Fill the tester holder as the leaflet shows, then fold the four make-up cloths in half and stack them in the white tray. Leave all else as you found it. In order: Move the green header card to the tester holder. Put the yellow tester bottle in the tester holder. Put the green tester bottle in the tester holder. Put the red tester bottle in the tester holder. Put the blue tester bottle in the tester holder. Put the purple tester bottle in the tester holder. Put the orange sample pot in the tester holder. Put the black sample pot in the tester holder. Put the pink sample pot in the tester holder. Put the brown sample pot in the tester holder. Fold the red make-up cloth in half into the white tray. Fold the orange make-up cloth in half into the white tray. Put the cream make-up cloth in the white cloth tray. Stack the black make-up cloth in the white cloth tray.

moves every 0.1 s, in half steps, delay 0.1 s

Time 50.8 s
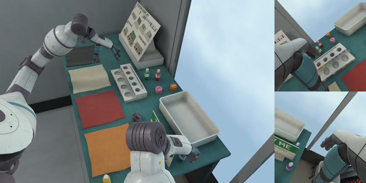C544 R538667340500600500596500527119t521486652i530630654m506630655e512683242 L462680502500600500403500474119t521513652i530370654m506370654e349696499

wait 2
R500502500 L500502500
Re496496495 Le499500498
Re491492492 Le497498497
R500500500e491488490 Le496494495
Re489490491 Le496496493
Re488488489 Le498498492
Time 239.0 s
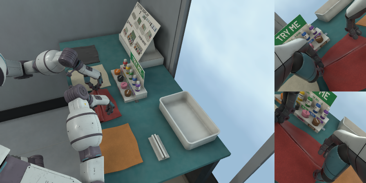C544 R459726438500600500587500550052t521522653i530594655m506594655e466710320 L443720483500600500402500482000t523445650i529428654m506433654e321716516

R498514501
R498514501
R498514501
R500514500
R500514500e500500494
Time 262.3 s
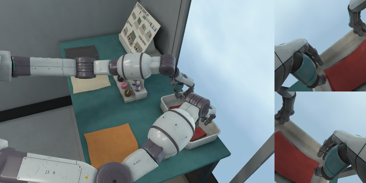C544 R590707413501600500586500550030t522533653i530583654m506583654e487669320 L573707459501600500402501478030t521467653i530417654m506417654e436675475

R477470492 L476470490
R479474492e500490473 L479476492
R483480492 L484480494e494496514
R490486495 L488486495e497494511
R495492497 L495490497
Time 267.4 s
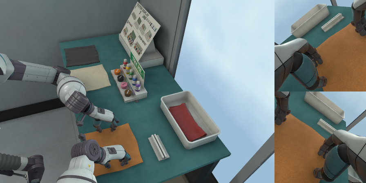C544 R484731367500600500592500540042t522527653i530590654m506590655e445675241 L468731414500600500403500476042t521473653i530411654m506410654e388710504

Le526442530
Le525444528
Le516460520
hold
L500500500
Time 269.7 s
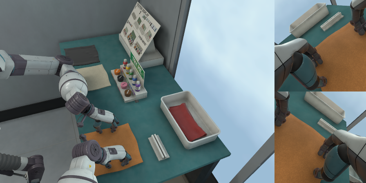C544 R484733368500600500592500540042t522527653i530590654m506590654e445676241 L468734414500600500403500477042t521473653i530411654m506410654e391701510

R500506500 L500506500
R500506500 L500506500
L500506500
Rm500501500
Lt500501500
Rt499499501i500500501
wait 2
Ri500501500
Rt500502500i500497500m500499501 Lt500499500i500501500m500501500
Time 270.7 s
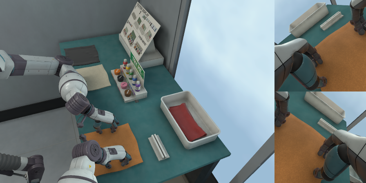C544 R484733368500600500592500540042t521527654i530589655m506590654e445676241 L468734414500600500403500477042t521473653i530411654m506410654e391701510

R502506499t500506500i500493500m500496501 L502506501t500496500i500504500m500505500
R504506501 L504504501
R504506501t500507499i500492499m500494499 L505504503i500505500m500505500
R504504501t500507499i500491499m500494499 L505506503t501500500i500505500m500505500
R504504501m500494499 L505504503t500501500i500505500m500505500
R504504501i500493500m500495500 L505504503i500506500m500505500
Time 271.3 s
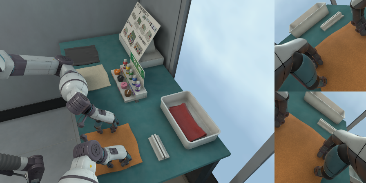C544 R486733368500600500592500540027t522534653i530580655m506583654e445676242 L469734414500600500403500477038t521474653i530415655m506416655e391701510

R504506501t500504500i500493499m500496500 L505506503t500499500i500506500m500505500
R504506501i500493499m500496500 L505506503i500507500m500505500
R504504501t500505500i500492499m500495500 L505506503i500507500m500505500
R504504501t500506499i500498499m500495500 L505506503i500508499m500506500
R504506501t499507499m500495500 L505506503i500509499m500506500
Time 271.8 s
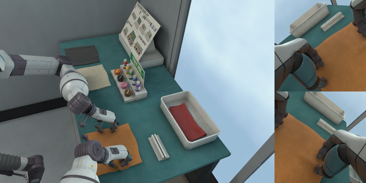C544 R487733368500600500592500540019t522536654i530575655m506577655e446677242 L470734414500600500403500476033t521476654i530421656m506423655e391701510

R504506501t499502500m500495500 L505506503i500504499m500506500
R506506500m500494500 Lm500506499
R506506500t500507499i500498500m500498499 L505506503m500506499
R504504501t501520494i500490497m500495497 Lm500506500
Rt502531489i499483494m500492495 Lm500505500
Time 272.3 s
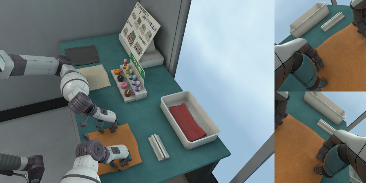C544 R487733369500600500592500540013t522539654i530572654m506573654e446677243 L471734415500600500403500476028t521477654i530425655m506431655e392701510

Rt503530488i499483493m500491496 Lm500506500
R502504499t502520492i500488495 Lm500507499
Lt500490499i500503499m500503498
Rt502520492i500487495 Lt501478496i499510497m500506496
Ri499486495m501493498 Lt502469492i499517494m501509495
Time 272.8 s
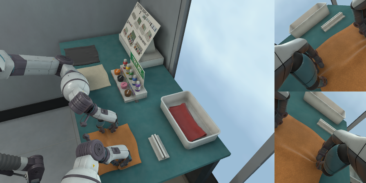C544 R488733369500600500592500540000t523549651i530568653m506570653e446677243 L471734415500600500403500476017t521470653i530429654m506436654e392701510

Rt502521492 Lt503469491i499517494m501510496
Li500512495m501507497
Rt502522491i500485494m500492497 Lt502481494i500511496m500507498
R502502499 L500500500t502480493i500513495m500508497
R502496499t502523491 L502494499t502479493i499514495
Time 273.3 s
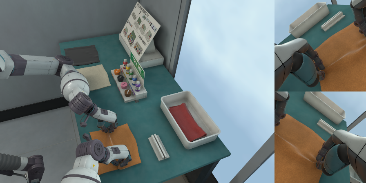C544 R488733369500600500592500540000t523549651i531568653m506569653e446677243 L471734415500600500403500476000t523457651i530436652m506442653e392701510

R502490499 L502488499t502478492i499515494
R502482499i498485494m501492497 L502480499t502477492i499515494
R500476500m501491496 L500476500i500516494
R500470500t502524490i498484493 L501472502t502476492
R502468501 L501470502i501517493
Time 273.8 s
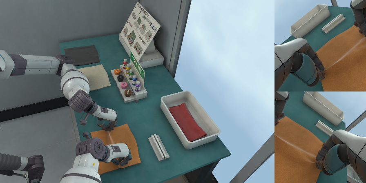C544 R488728369500600500592500540000t522549652i529567653m506569654e447676243 L471729415500600500403500477000t522457652i527437653m505443653e393699510

R502468501 L502468501t503475491
R502468501 L502468499t503474491i502517493e516482499
R502470499 L502468501e517480501
R501470502 L502468499t504474490e515484500
R502468501 L502468501i503518492e512486499
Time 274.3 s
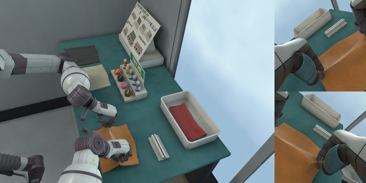C544 R488720369500600500592500540000t522549652i529567653m506569654e448673243 L472721415500600500403500477000t520457652i525437654m505443653e397696510

R502466501 L502468501e514486498
R504470501 L502470501t503473490i501518492e515486500
R504470501 L502470501e514486498
R507468502 L505468503i495516493
R505470503 L507470502
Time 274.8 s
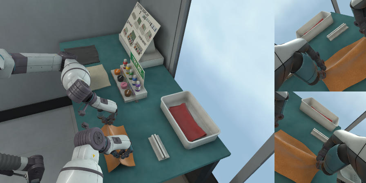C544 R490711369500600500592500540000t522549652i529567653m506569654e450671244 L473712416500600500403500476000t525456653i537440654m506445652e400692510

R507470504 L507470504
R509470503 L509470503
R511470503 L512470505
R512472505 L511472503
R514472504e512486507 L512472505
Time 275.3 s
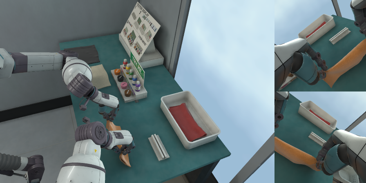C544 R492704370500600500592500540000t522549652i529567653m506569654e453669246 L475705416500600500403500477000t525456653i537441654m506445652e403689510

R514472506 L514472506
R514472506 L514472506
R514474506 L514472506e513478500
R516472506 L516472506
R516474506 L516474506
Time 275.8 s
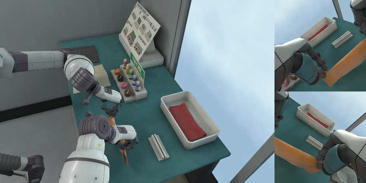C544 R496697372500600500591500540000t522549652i529567653m506569654e456667248 L479698418500600500403500476000t525456653i537441654m506445652e406684510

R514476506 L514478504
R512480505 L512480505
R507484504 L507484504
R505490503 L505490503
hold
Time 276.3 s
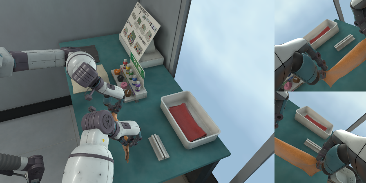C544 R498693373500600500592500540000t522549652i529567653m506569654e458666250 L481694419500600500403500477000t525456653i537441654m506445652e408682509

hold
hold
hold
hold
hold
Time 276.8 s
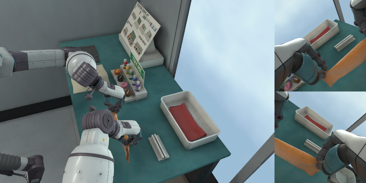C544 R498693373500600500592500540000t522549652i529567653m506569654e459666250 L482694419500600500403500476000t525456653i537441654m506445652e408682509

hold
hold
hold
hold
hold
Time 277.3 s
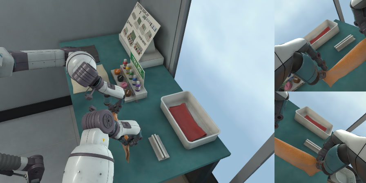C544 R498693373500600500592500540000t522549652i529567653m506569654e459666250 L482694419500600500403500476000t525456653i537441654m506445652e408682509

hold
hold
hold
hold
R509498503 L507496504
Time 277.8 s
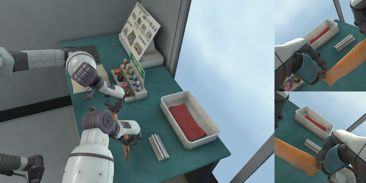C544 R498693373500600500592500540000t522549652i529567653m506569654e459666250 L482694419500600500403500476000t525456653i537441654m506445652e408682509

R517494508 L517492508500498500500
R529490512500498500500 L527488513
R536486514 L534486515500498500500
R543484519500498500500 L541482519500498500500
R546482522502498499500 L546480520500498500500e513478500
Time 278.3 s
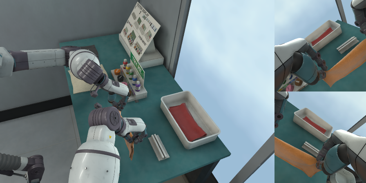C544 R506690376500600500591500541000t522549652i529567653m506569654e462667255 L489690422500600500403500475000t525456653i537441654m506445652e410680509

R548482521 L547480524500498500500e513476500
R548482521500496500500 L547480524500496500500e512480499
R548482521 L546480522e512484497
R549482523499498498500 L548480521499498498500e512484497
R549484523501498498500 L548482521499498498500e512484497
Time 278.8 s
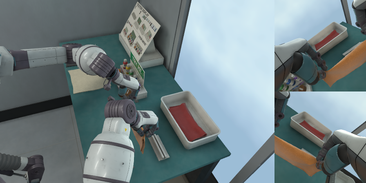C544 R518685382499600500590501544000t522549652i529567653m506569654e468667263 L501685428499600500404499473000t525456653i537441654m506445652e413674508

R551486523 L548484521
R550488521 L549486523501498498500
R551492523500498500500e520494532 L549488523
R551492523 L549492523
R551492524 L549494523
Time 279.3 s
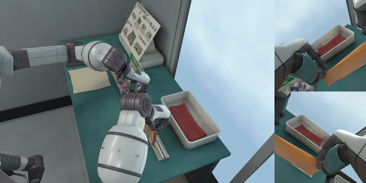C544 R531682388499600500589501545000t522549652i529567653m506569654e474666272 L513682434500600500404500471000t524456653i537441654m506445652e417670506

R551498523 L549498525
R552498522 L551496524
R552498522 L551498523
R551500523 L551498523e514486492
R551500523e517494535 L551498523e514486492
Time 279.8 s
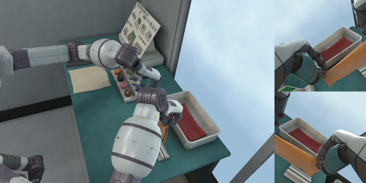C544 R544681394499600500589501545000t522549652i529567653m506569654e478667282 L526681440500600500404500471000t524456653i537441654m506445652e420668504

R551500523e517492535 L549498525e514486490
R551496524e515492537 L549500523
R549500525e515496537 L549500525
R551498524 L551500523
R552500522 L551500523
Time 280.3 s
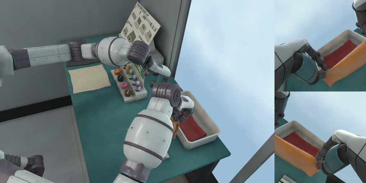C544 R557681400499600500589501545000t522549652i529567653m506569654e483665292 L539681446500600500404500471000t524456653i537441654m506445652e424665500

R552500522 L551500523
R550504521 L549502525
R549506523 L549506523
R549508523 L548508521
R546510522 L546510520e517488480
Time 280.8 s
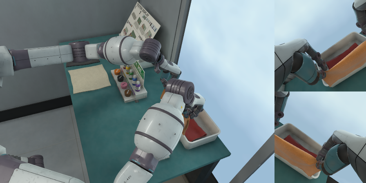C544 R570682406499600500589501545000t522549652i529567653m506569654e486664303 L552682452500600500404500471000t524456653i537441654m506445652e429663495

R541510519 L541510517e514488483
R533508513 L531508514e511488488
R522506510 L522508510e508496491
L510502505
R502500501 L502500501500500500500
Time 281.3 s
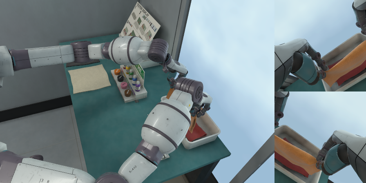C544 R578684409499600500589501545000t522549652i529567653m506569654e487663310 L560684455500600500404500471000t524456653i537441654m506445652e432661491

R500500500499500498500 L500498500
hold
hold
hold
hold
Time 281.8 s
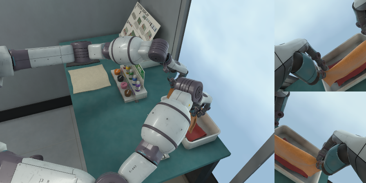C544 R578684409500600500589500545000t522549652i529567653m506569654e487663310 L560684455500600500404500471000t524456653i537441654m506445652e432660491

hold
hold
hold
hold
hold
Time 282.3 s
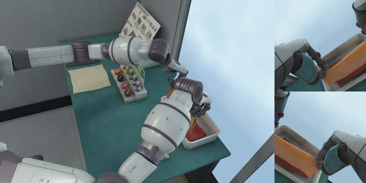C544 R578684409500600500589500545000t522549652i529567653m506569654e487663310 L560684455500600500404500471000t524456653i537441654m506445652e432660491

hold
hold
hold
hold
hold
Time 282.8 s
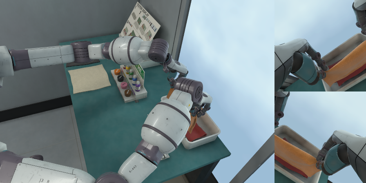C544 R578684409500600500589500545000t522549652i529567653m506569654e487663310 L560684455500600500404500471000t524456653i537441654m506445652e432660491

hold
hold
hold
hold
hold
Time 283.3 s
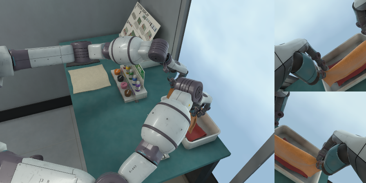C544 R578684409500600500589500545000t522549652i529567653m506569654e487663310 L560684455500600500404500471000t524456653i537441654m506445652e432660491

hold
hold
R499504498 L499504498
R499510498 L499510498
R499516498 L497516497
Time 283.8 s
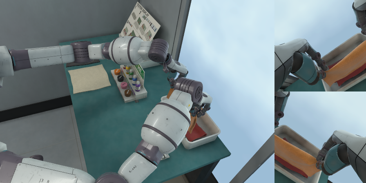C544 R578685409500600500589500545000t522549652i529567653m506569654e487663309 L559685455500600500404500471000t524456653i537441654m506445652e432661491

R498520499 L497520497
R497524497 L497524497
R494526495 L497528497
R494528495e497508488 L496530495
R495528497 L496528495499500498500
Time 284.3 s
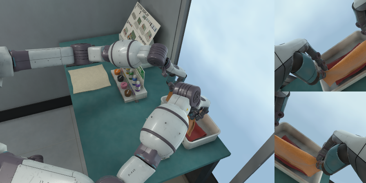C544 R577691408500600500589500545000t522549652i529567653m506569653e486666307 L559691454500600500404500471000t524456653i537441654m506445652e431665491

R497528497 L496528495
R497528497 L497528497
R499528496 L499528496
R501528498500502500500 L502528499
R504528501 L504528501
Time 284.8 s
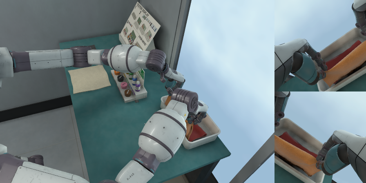C544 R576699407500600500589500545000t522549652i529567653m506569653e485670306 L558698453501600500404501471000t524456653i537441654m506445652e429669491

R507526504499500498500 L507528502
R512524505 L511526503
R514524504 L514526504
R516524506 L516522506
R517522508 L517520508
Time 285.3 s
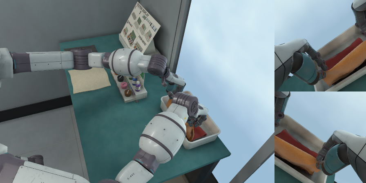C544 R579705409501600500589500545000t522549652i529567653m506569653e485672308 L561705454500600500404500471000t524456653i537441654m506445652e430671489

R519520509 L519518509e506494492
R519518507 L519518509
R519518507 L521516508
R519518507 L519520507
R521520508 L519518509
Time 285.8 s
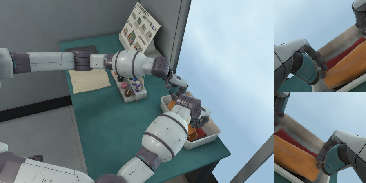C544 R584710411500600500589500545000t522549652i529567653m506569653e485673314 L566710456500600500404500471000t524456653i537441654m506445652e432671486

R521518508 L519518509
R519518507 L519518509
R519518507 L519520507
R519520507 L519520507
R519520507 L519520507
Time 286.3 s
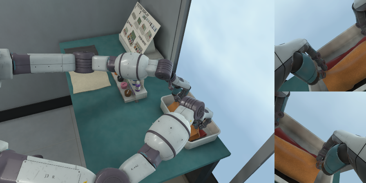C544 R589715413500600500589500545000t522549652i529567653m506569653e485673320 L571715458500600500404500471000t524456653i537441654m506445652e435671481

R517522508 L519520507
R517522508 L516522506
R516522506 L517522508
R516522506e503494518 L514522506
R516522506e504494520 L516522506
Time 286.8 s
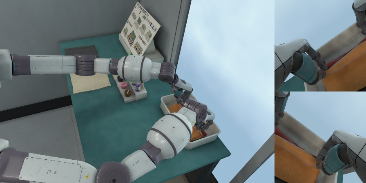C544 R594720414500600500589500545000t522549652i529567653m506569653e486673325 L576720460500600500404500471000t524456653i537441654m506445652e437671476

R516520506 L514524506
R514520504 L514522506
R512518505 L514518504
R509514503 L511514503
R507510504 L507510502
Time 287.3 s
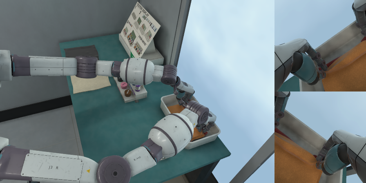C544 R597725416500600500589500545000t522549652i529567653m506569653e486673330 L579725461501600500404500471000t524456653i537441653m506445652e440671471

L502506501
R502502501
hold
hold
R500498500 L500498500
R500494500t502515494i501491496m500496498 L500494500t499482493i492507496m501497500
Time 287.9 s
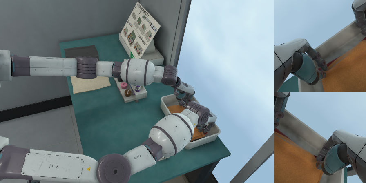C544 R598726416501600500589499545000t522549652i529567653m506569653e486673331 L580726461501600500404501471000t524456653i537441654m506445652e440671471

R500492500t500499499i501504500m499506500 L500490500t498497498i493491500m500485502
R500492500t499487501i501513501m499512501 L500492500t498508500i495481501m500480502
R500494500t499485502i500514502m500512501 L500496500t499512501i499480501m500483501
Rt499486502i500511501 Lt500512502i499484500m500485501
R500500500t500494501i500504500 Lt500505501i499494500m500492501
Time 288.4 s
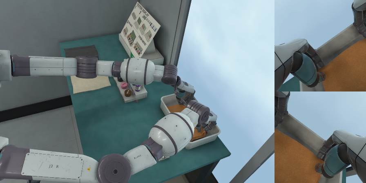C544 R598724416501600500589499545026t521535653i530581655m506581654e486673331 L580724461501600500404501471026t521465653i530417654m506421654e440670471

Rt500499500 L500500500i499500500
hold
hold
Li500501500
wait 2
R500494500 L500492500
R500486500 L500484500
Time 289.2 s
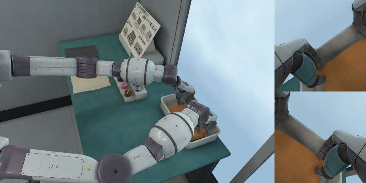C544 R598724416501600500589499545027t521535653i530582654m506582655e486673331 L580724461501600500404501471026t522466653i530419655m506419654e440670471

R502474499 L502474501
R502468499 L501470502
R500462500 L502462499
R500460500 L500460500
R498458499 L498456499e501476512
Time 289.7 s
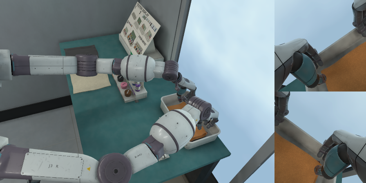C544 R598715416501600500589499545027t521535653i530582654m506582655e487669330 L580715461501600500404501471026t522466653i530419655m506419654e440667472

R495458497 L493458498
R489460497 L489458497
R486462496 L486462494
R481464493 L483462492
R479464492 L479464492
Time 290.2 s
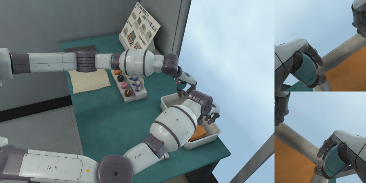C544 R595705415501600500589499545027t521535653i530582654m506582655e488667326 L577705460501600500404501471026t522466653i530419655m506419654e439664477

R476466488e500492466 L475466493
R474468491e504488472 L474468491
R476470490 L476472490
R479472494 L481474491
R484480494 L483480492
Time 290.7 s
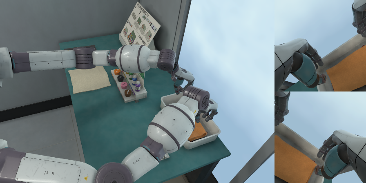C544 R589697413501600500589499545027t521535653i530582654m506582655e488665318 L571698458501600500404501471026t522466653i530419655m506419654e436664483

R490486495 L489484497
R495492497 L494492500
hold
hold
hold
